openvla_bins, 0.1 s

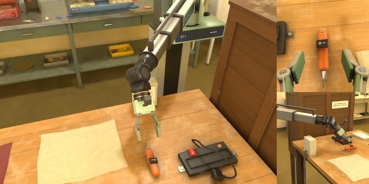R 39 159 861, 17 98 -14, -97 15 -19, 60. Camera 750, -1 -80 -60

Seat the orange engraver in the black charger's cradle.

128 128 128 128 128 128 160
